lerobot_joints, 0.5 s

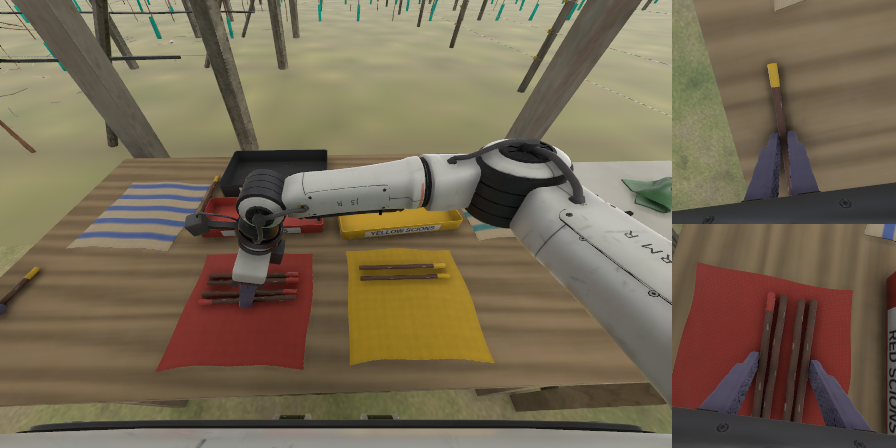R joints 86 -3 -97 88 -94 63 0, 367 183 20, -1 34 -94, 100 3 0, 69. L joints 68 93 -80 68 95 -80 -27, 314 696 14, 0 0 -100, -3 -100 0, 11. Torso joints 349. Base. Head 0 49. Camera 148 0 465, 66 0 -75, 0 -100 0
{"right_j1.pos": 85.9, "right_j2.pos": -3.3, "right_j3.pos": -96.8, "right_j4.pos": 87.6, "right_j5.pos": -93.6, "right_j6.pos": 63.3, "right_j7.pos": -0.5, "right_grip.pos": 54, "left_j1.pos": 68.1, "left_j2.pos": 92.7, "left_j3.pos": -79.7, "left_j4.pos": 67.8, "left_j5.pos": 95.3, "left_j6.pos": -79.7, "left_j7.pos": -27.0, "left_grip.pos": 9, "t1.pos": 349.1, "forward.pos": 0.0, "left.pos": 0.0, "turn_left.pos": 0.0, "pan.pos": 0.0, "tilt.pos": 48.8}

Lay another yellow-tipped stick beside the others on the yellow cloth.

{"right_j1.pos": 85.9, "right_j2.pos": -3.3, "right_j3.pos": -96.8, "right_j4.pos": 87.6, "right_j5.pos": -93.6, "right_j6.pos": 63.3, "right_j7.pos": -0.4, "right_grip.pos": 47, "left_j1.pos": 68.1, "left_j2.pos": 92.7, "left_j3.pos": -79.7, "left_j4.pos": 67.8, "left_j5.pos": 95.3, "left_j6.pos": -79.7, "left_j7.pos": -27.0, "left_grip.pos": 7, "t1.pos": 349.1, "forward.pos": 0.0, "left.pos": 0.0, "turn_left.pos": 0.0, "pan.pos": 0.1, "tilt.pos": 48.8}
